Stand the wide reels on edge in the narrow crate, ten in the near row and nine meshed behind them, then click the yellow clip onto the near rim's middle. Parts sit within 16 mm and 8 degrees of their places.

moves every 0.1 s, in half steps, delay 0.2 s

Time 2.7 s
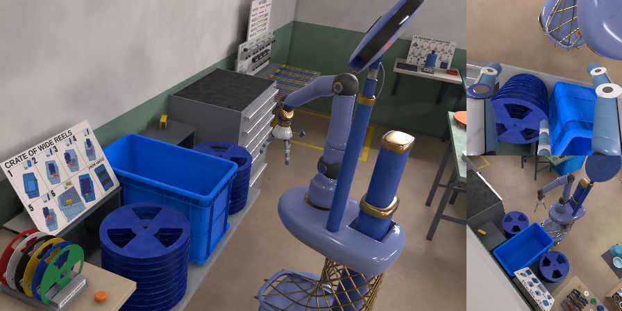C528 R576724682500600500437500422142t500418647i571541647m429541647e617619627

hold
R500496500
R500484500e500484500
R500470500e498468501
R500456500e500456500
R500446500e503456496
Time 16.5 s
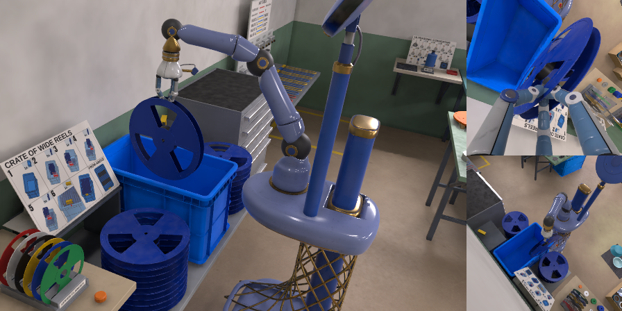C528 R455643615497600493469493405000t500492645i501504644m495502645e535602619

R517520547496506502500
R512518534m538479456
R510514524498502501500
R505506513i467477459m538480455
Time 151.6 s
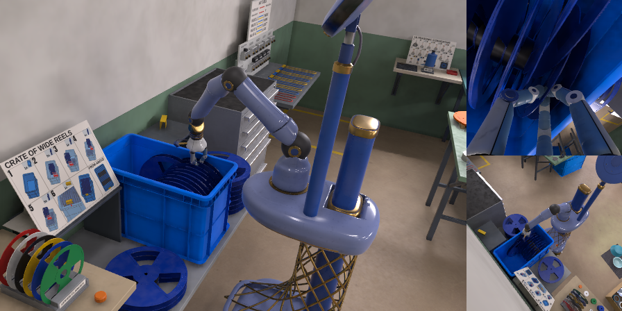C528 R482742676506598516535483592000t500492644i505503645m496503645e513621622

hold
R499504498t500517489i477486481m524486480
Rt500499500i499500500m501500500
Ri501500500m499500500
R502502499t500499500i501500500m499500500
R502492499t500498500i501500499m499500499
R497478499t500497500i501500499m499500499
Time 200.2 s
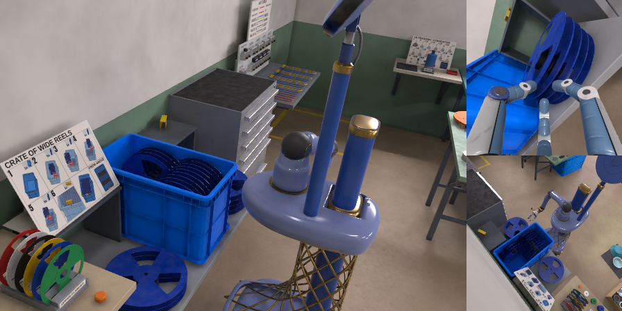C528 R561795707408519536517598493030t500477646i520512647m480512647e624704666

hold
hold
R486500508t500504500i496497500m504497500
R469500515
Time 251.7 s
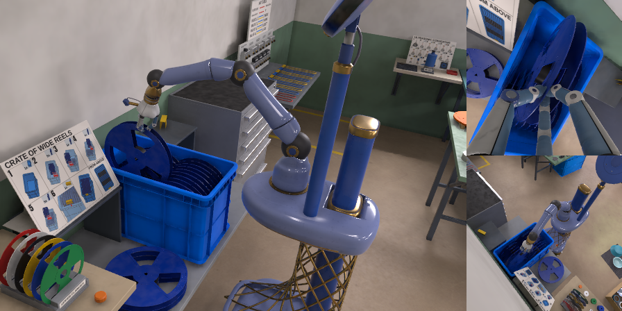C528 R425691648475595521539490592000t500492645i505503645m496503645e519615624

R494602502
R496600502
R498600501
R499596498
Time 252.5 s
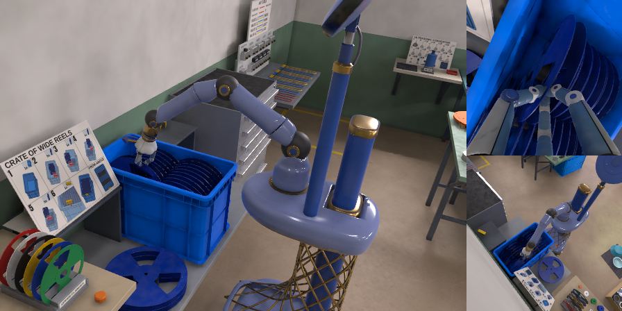C528 R423734649475595521539490592000t500492645i505503645m496503645e507631625

R502526506504500498500
R502520504
R502516499
R502512499
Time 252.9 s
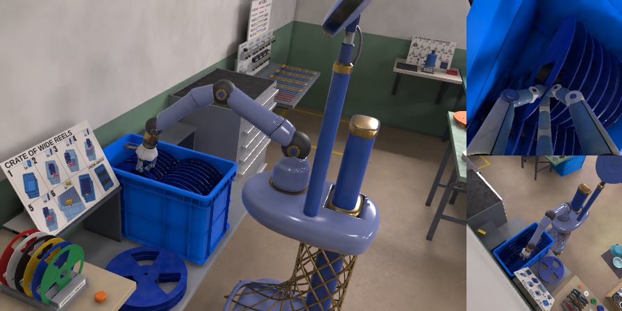C528 R423741651476594523539488591000t500492645i505503645m495503645e504636625

R503508501
hold
hold
hold
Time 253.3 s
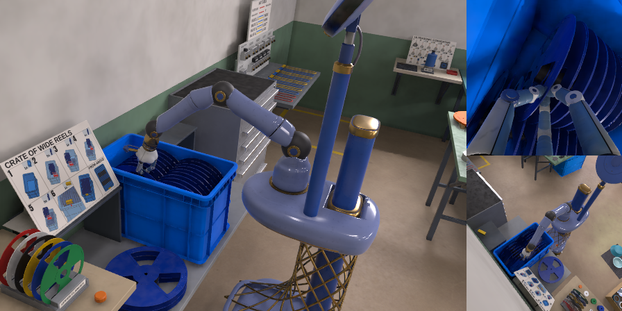C528 R423743651476594523538487591000t500492645i505504645m496503645e503637625

R500506500t500518489i477486481m523486481
Rt500500501i499500500m501500500
Rt500499500i501500500m499500500
R500502500t500499500i501500500m499500500
R500492500t500498499i501500499m499500499
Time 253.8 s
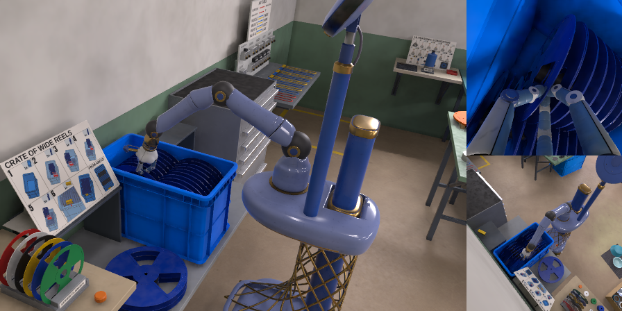C528 R423743650476594524538487591000t500492645i505504646m495504646e503637625

R502472499500498500500t500498499i501500499m499500499
R507422497497490499500t500491500i508504500m492504500
R515380494498476496500t500485500i512506500m488506500
R531394485502450488500t500489501
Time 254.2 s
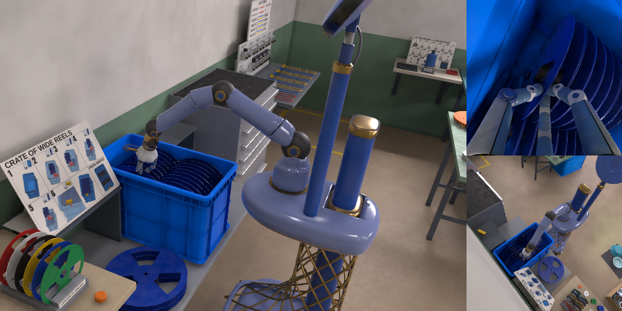C528 R423742650476594523538487592004t500488645i508506646m493505646e504636625

R545436477503428481500t500496501
R552466474503416477500e544470543
R556472473503412475500m498501501e540480544
R556474473502410473500
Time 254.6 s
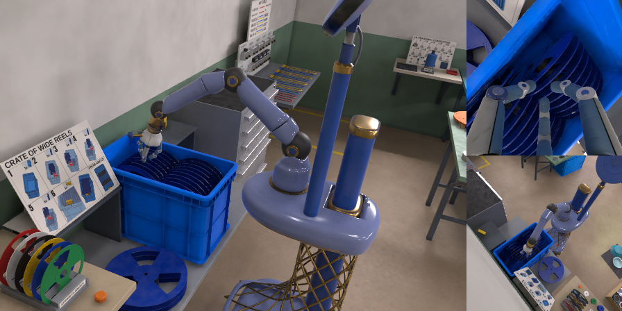C528 R429722647476596517506484599028t500476646i518511646m482511646e514623629

R551476472500412474500
R548482469501412476500
R545486466502410480500
R543490463504410483500
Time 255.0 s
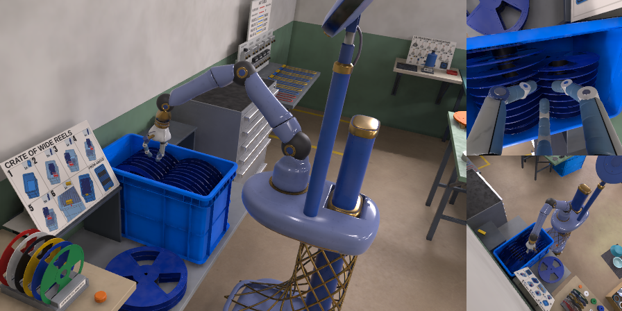C528 R441717642487599507444487582030t500477647i519512646m480512647e522619636

R540490460503410486500e514496514
R538492461504410488500e512496514
R538492461504410488500e511496511
R538492461504410488500
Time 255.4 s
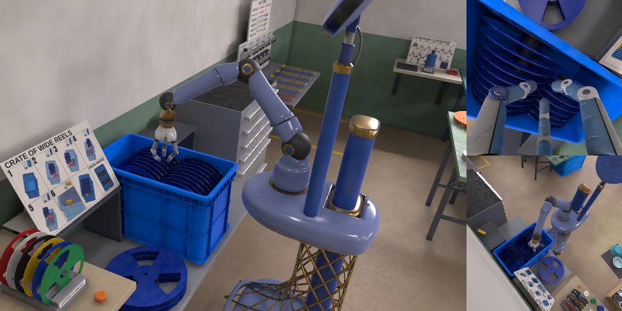C528 R450715634495600504405494531030t500477647i519512646m480512647e525617639

R538492461504410488500
R536492461504410488500
R536492461502412490500
R538492461501412491500e513496510
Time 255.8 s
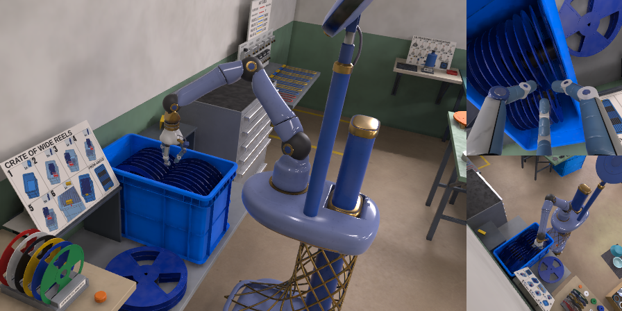C528 R458713626501600506406503466030t500477647i519512646m480512647e528615640

R539492458502412490500e510498509
R535496444508412488500
R532500422519414488500
R528504389534420488500
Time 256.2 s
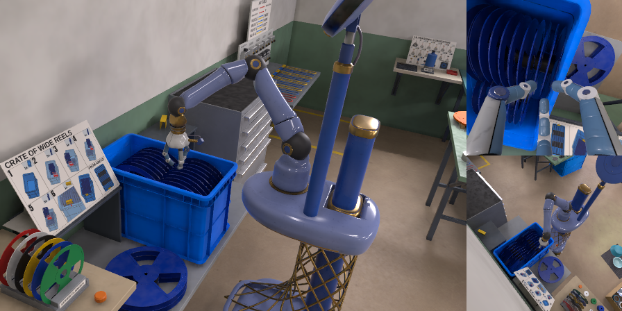C528 R466711618503600509446509417030t500477647i519512646m480512647e531614641

R527508366547426493500e434504389
R524512354552430500500e432514368
R527522357551430507500e437524357
R536554373547436513500e441544358
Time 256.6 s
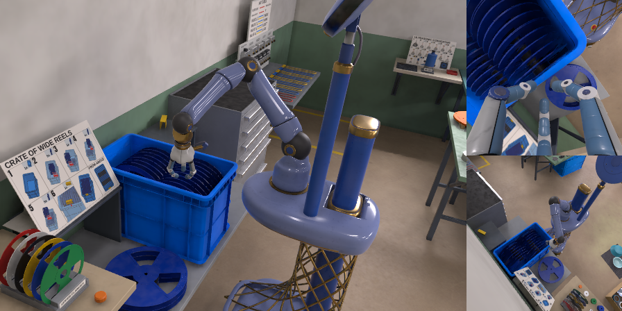C528 R471712597499595533502533405030t500477647i519512646m480512647e522613626

R545592390540444518500e442570355
R551620408534454519500e448592353
R553630420529458518500e460612350
R554634428525460520500e479626351
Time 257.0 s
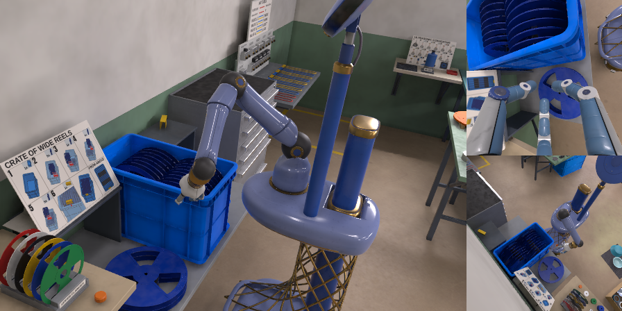C528 R476720573475580555535560428030t500477647i519512646m480512647e510622596

R553636430523462523500e503640351
R553638430521462524500e529650356
R552640433519462525500e553656368
R546644444517464525500
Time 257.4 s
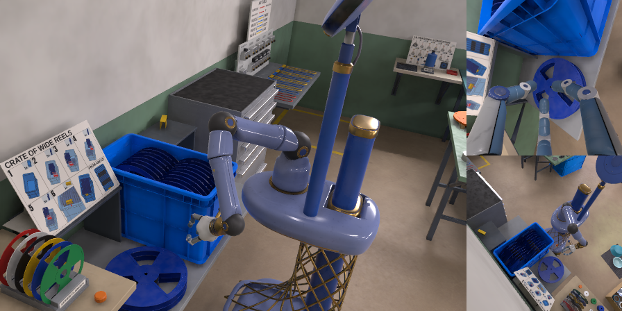C528 R486746556447561559543579456030t500477647i520512646m480512647e505648565

R537648459514468524500e581668419
R528656478511472521500e587674449
R517658495508476518500e596664471
R495634509504480516500e589636489
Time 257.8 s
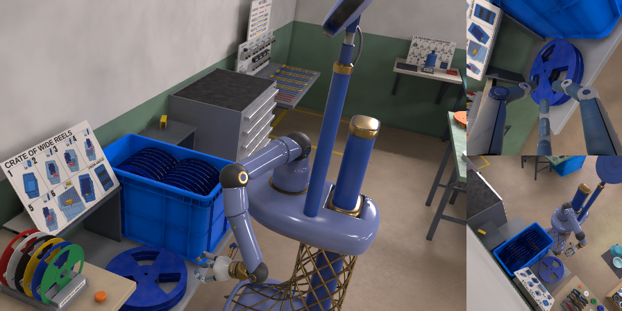C528 R496778541421539548534592481030t500477647i520512646m480512647e520683540

R474604515503484512500e562606513
R460566519500490506500e523566523
R458534519499496503500
R471512514
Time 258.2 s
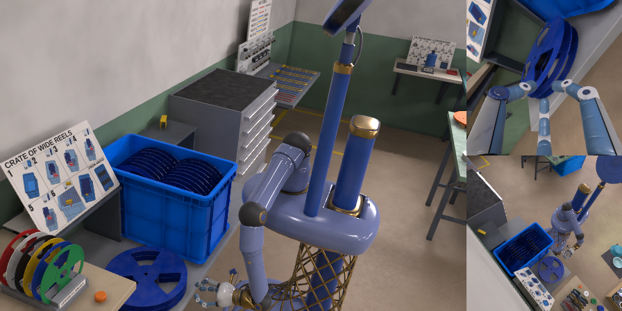C528 R495805541411525538523597491030t500477647i520512646m480512647e538712538

hold
hold
hold
R484500509t500505500i497498501m505497500
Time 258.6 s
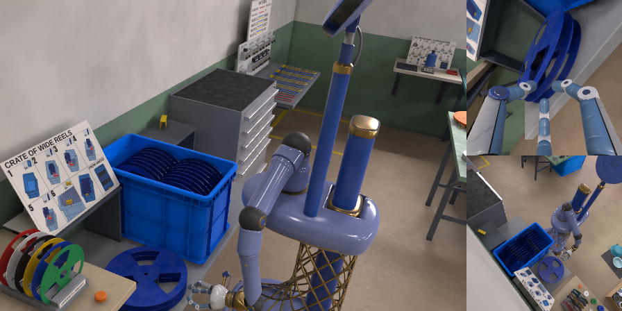C528 R490810543410524536522597491030t500477647i520512646m480512647e537717541

R469502515
R459502517t500505500i496498500m505497500
R461500516t500505500i495497500m505497500
R467498514t500505500i495497500m505497500
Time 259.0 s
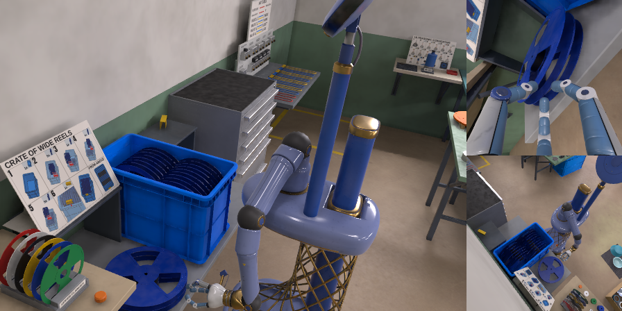C528 R487810545410524536522597491024t500481647i518511647m483510647e536716542

R474500511t500505500i495497500m505497500
R483500507t500505500i495497500m505497500
R489498505t500505500i495497499m505497499
Rt500500499i495497500m506497500
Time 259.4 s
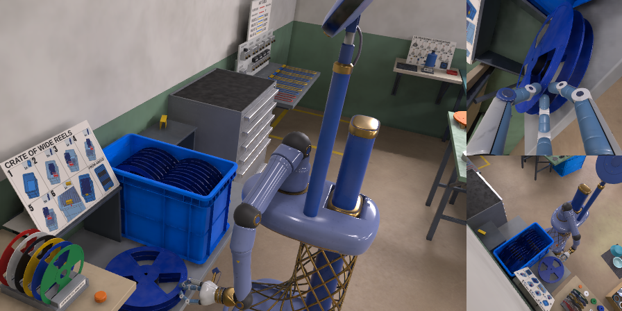C528 R479810547410524536522597491012t500486647i513508647m488507647e533716543

R498500501t500499500i495497500m505497500
Ri495497500
Rt500507497i491495494m509494494
R500496500t500522487i475485478m526484477
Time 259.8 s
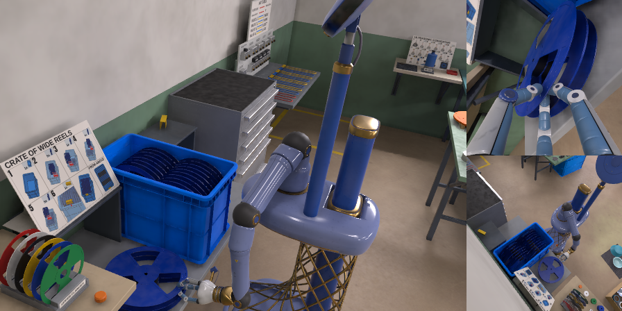C528 R478810548410524536522597491004t500488647i508505647m493505648e532716544

R499482498t500533476i463479459m538478458
R500462496t500534472i461478453m540477451
R502438495499502498500i462478454m539477452e469436487
R501416491498504496500t500532474i462477455
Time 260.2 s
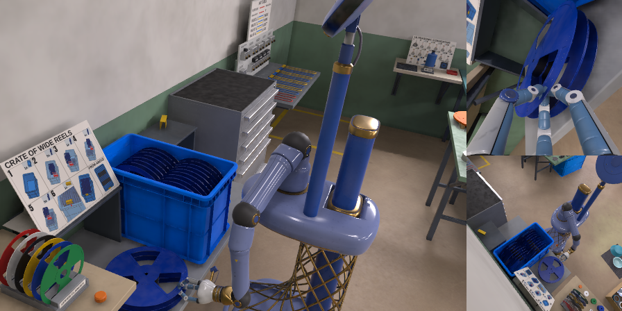C528 R478808548410524536522597491000t500491645i505503646m495503646e531714543

R495392487498508494500m539477453
R492374482496512491500
R487364479493516488500e457354507
R482362477492520486500e459356526
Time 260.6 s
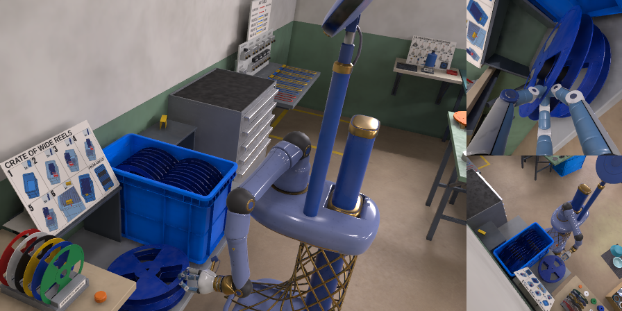C528 R478792546411527537525596489000t500492644i505503645m496503646e524696540

R476362479491524484500
R475362480491524484500i462477455
R475362480491524484500
R473364483489524485500
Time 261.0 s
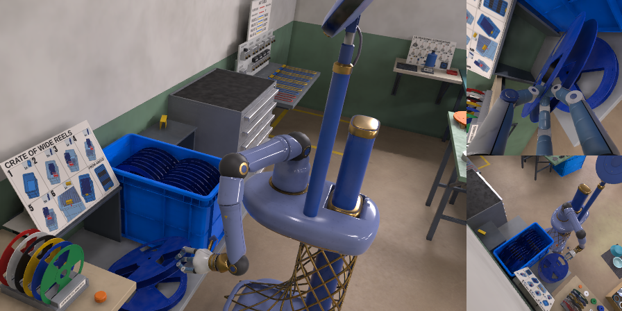C528 R475765542421540546534592479000t500492645i505504645m496504646e516665544

R470364486488524486500e499398561
R469362489488522486500e502410562
R470362491488522486500
R468362491486524486500
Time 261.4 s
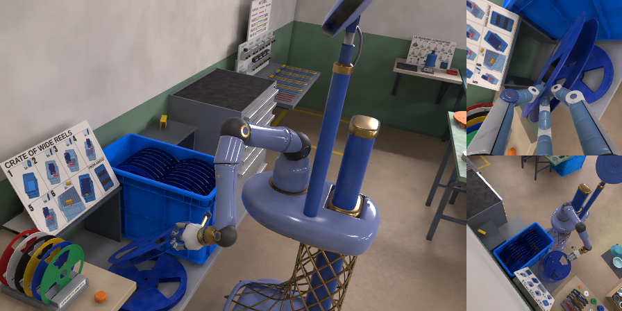C528 R470737539435554553541584465000t500492645i505504645m496504646e515640556

R470364495486524486500
R468364500483524485500
R467364505481526486500
R464366513480528489500e506476534
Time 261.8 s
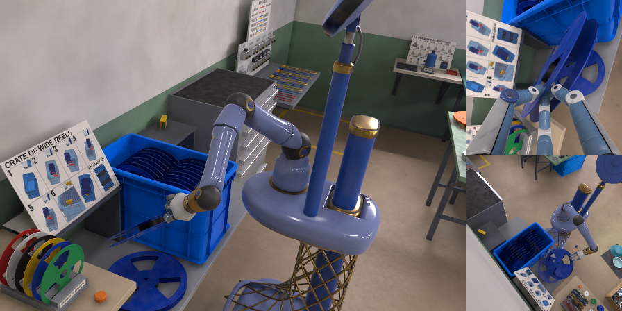C528 R465709537451567556543575449000t500492645i505504645m496503646e517624567

R461376527478530489500
R459388541475532491500
R462402550472534494500
R466408555472536494500
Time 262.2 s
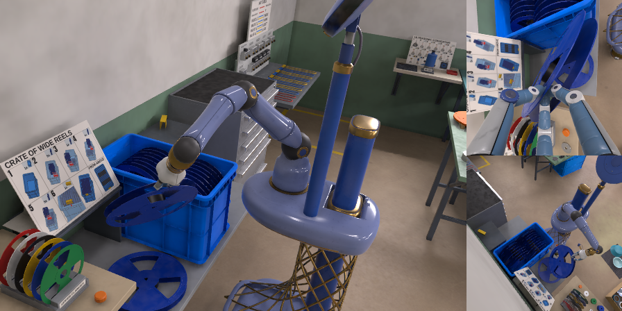C528 R458682540469580552538561430000t500492645i505503645m496503646e519618576

R470416562471534497500
R473422572470532501500
R476426588472534505500
R476434603473534507500
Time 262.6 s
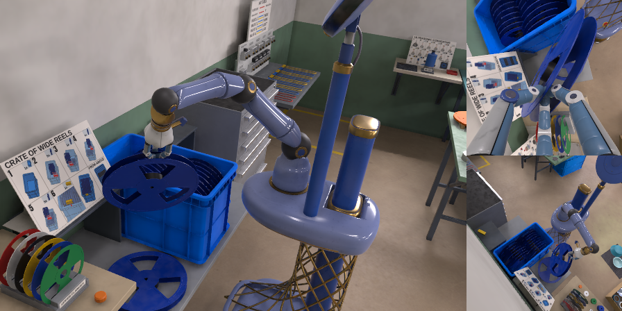C528 R451664551485591539521541411000t500492645i505503645m496503646e518615583

R475448617473530509500
R477458627477528512500
R481464631478526514500e535472585
R483470631480524515500
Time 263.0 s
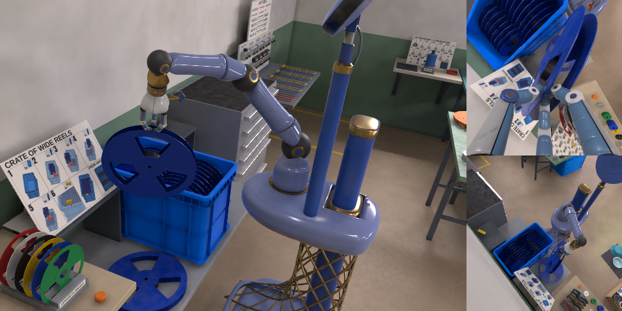C528 R446651571488597522498522402000t500492645i505503645m496503646e522610598

R486478634483522516500
R489484630485520515500
R492490622486516514500
R492498612490512513500
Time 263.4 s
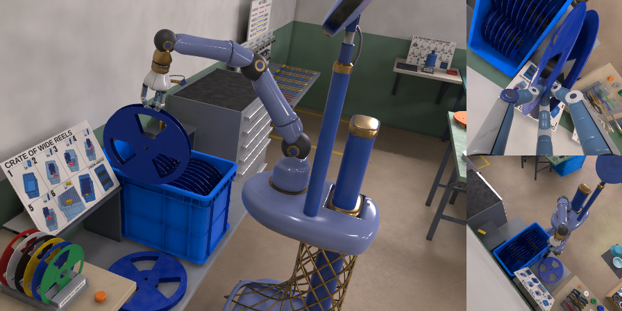C528 R442645599481598509479505402000t500492645i505503645m496503646e530604614

R495506597494510511500
R495510582496508510500
R497514566497506508500
R496516554499504507500
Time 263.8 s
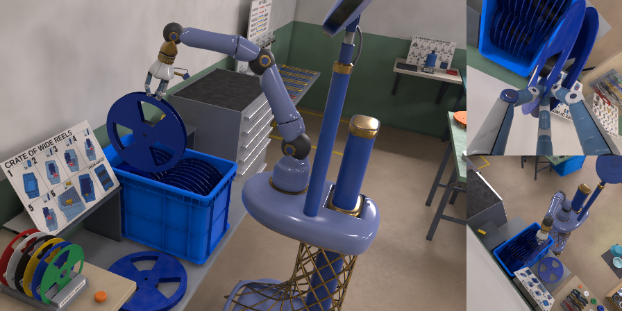C528 R440645622473596504469495405000t500492645i505503645m496503646e536602624

R497514540498502505500
R501510528500502504500
R502504514
R502500504
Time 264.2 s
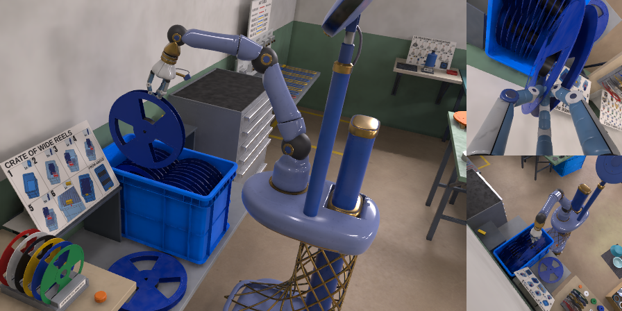C528 R439648634469595502467491406000t500492645i505503645m496503646e539603629

hold
hold
R494510500498502501500
R483522501
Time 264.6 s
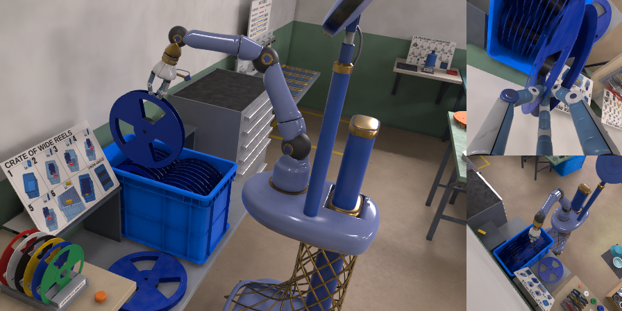C528 R439649636468595503466491406000t500492645i505503645m496503646e540602629

R473538503498502501500
R467552505496502502500
R460568508497502503500
R454580508497502503500e462536522
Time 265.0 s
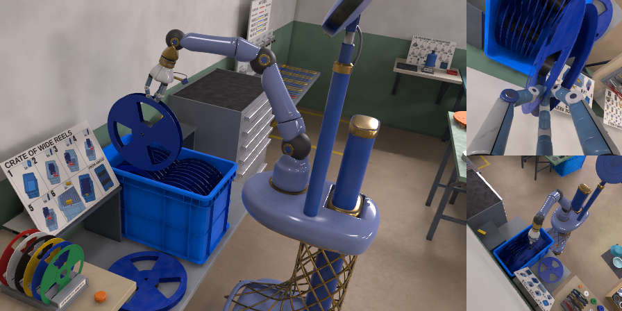C528 R436654636468595502465490407000t500492645i505503645m496503646e537604630

R456590509499502503500e460540523
R463594511e465538521
R474594511501502502500e473532518
R480596508e476528516
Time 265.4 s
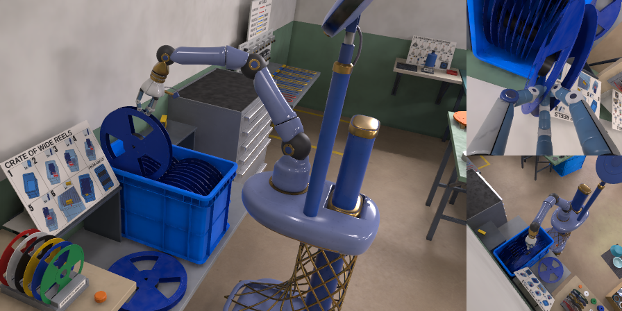C528 R427671638468595501464488408000t500492645i505503645m496503646e529612635

R485598506
R491600504
R493600503
R493600505
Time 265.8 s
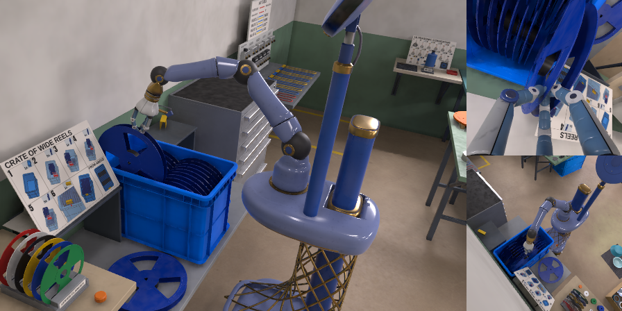C528 R422692640468595501463488408000t500492645i505503645m496503646e523619638

R493600505
R496600502
R498600501
R498596501
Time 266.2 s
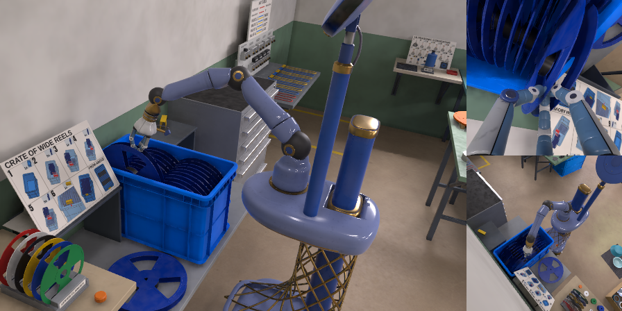C528 R420713640467595501463488408000t500492645i505503645m496503646e517627640

R498578496499500503500
R500558494
R499542492497500503500
R499534492
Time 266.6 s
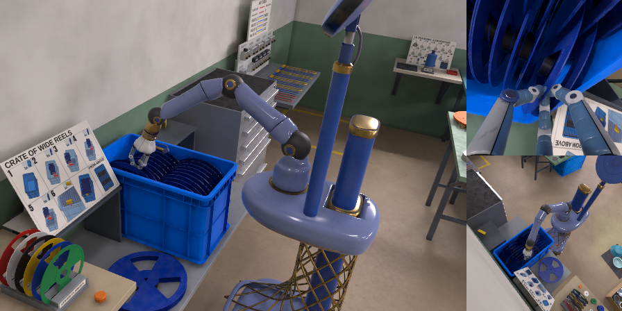C528 R419733640467594500463488408000t500492645i505503645m496503646e512635642

R498526496496500502500
R501522497
R500516500
R500514500
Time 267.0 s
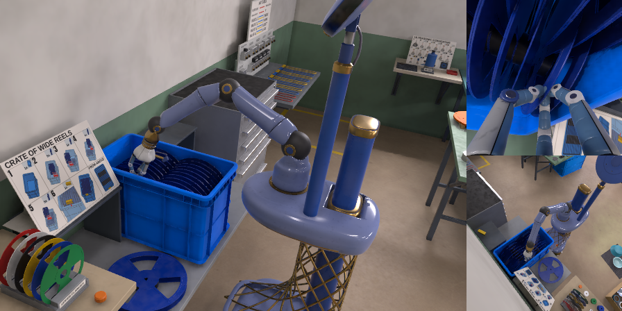C528 R419741639466594499464486408000t500492645i505503645m496503646e510640642

hold
R502502499
hold
hold
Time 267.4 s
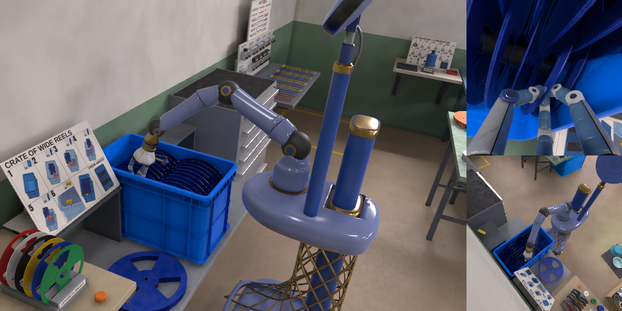C528 R419744639466594498464485408000t500492644i505503645m496503646e509642642

R500506500t500525482i468481469m532480467
Rt500509495i487493492m513492491
Rt500499500i500500501m500500501
R501502502t500499500i501500500m499500500
R501494502t500498500i501500499m499500499
R502474499t500498500i501500499m499500499
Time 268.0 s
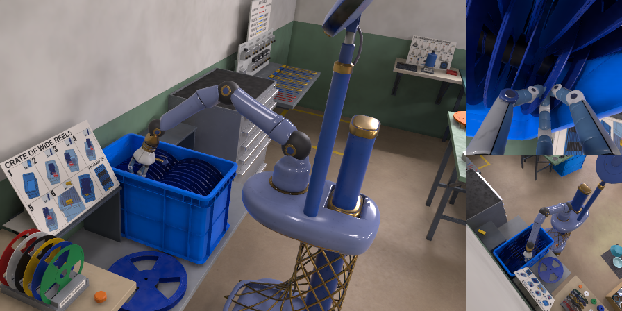C528 R419744638466594498464485408001t500491645i506505647m494505647e509642642

R509428496503500497500t500495500i505503499m495502499
R522388491505496491500t500486500i511506500m488506499
R554386478508490482500t500487501i511506501m488506500
R583410461513482473500t500493501e543426478
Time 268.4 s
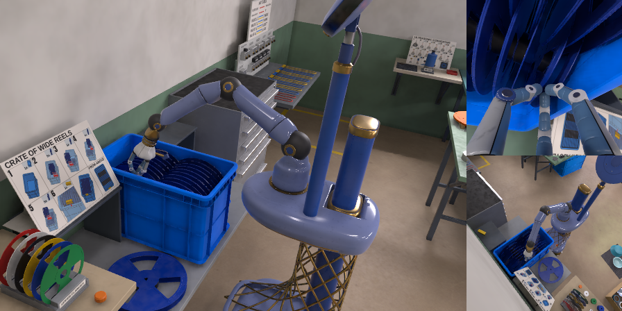C528 R419738638467594499464486408005t500487645i508505646m492505647e511637642

R601438441517476469500t500500501
R604458422524472469500i502501500
R595476400531470474500
R584488383533466480500
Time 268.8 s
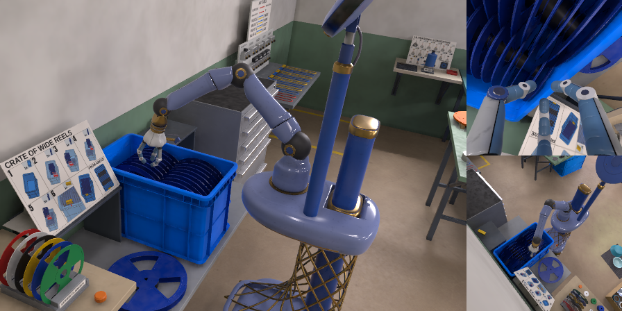C528 R438718629483598506475502403029t500477646i519511647m481511646e519621636

R579494377535464485500
R578494375537464489500
R576494375536464494500
R577498377535462496500e501490413
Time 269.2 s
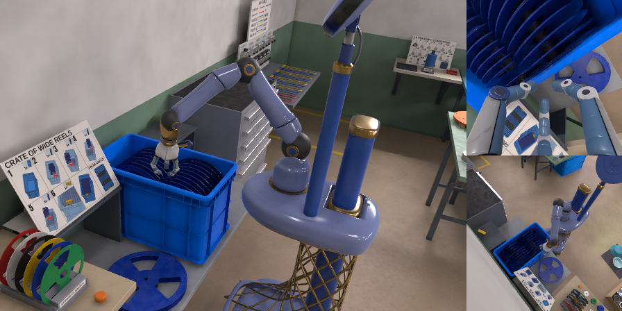C528 R453715609491597524497524403029t500478646i519511646m480511647e523610619

R578508379537462500500t500499500e495502414
R574522385534462503500
R565558400528464506500
R554592417525466509500
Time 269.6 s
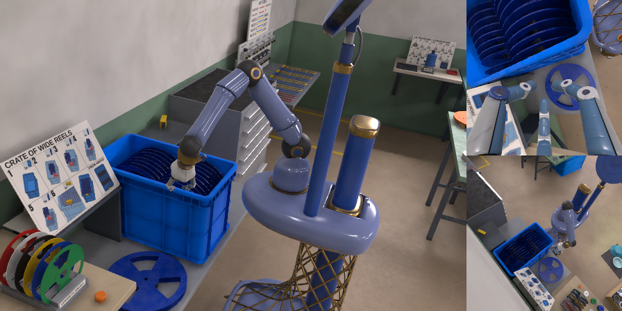C528 R471715581480586547525551418029t500477646i520512646m480511647e524608600

R547614431522466511500
R544620439520468511500
R544622443519468514500
R544624443517468515500e485620385
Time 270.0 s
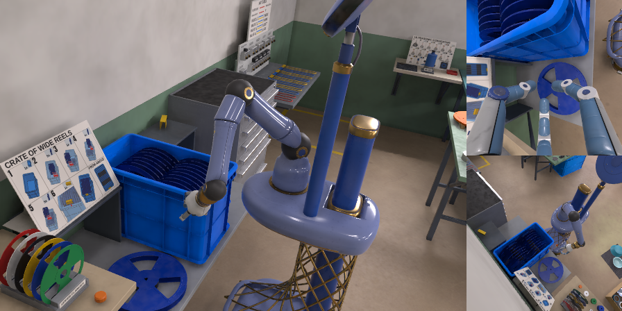C528 R480731566464576555538565435030t500477646i520512646m480511647e517619579

R544624443515468515500e502630389
R542624444515468515500e519636395
R541624446514468518500
R540626449514468518500
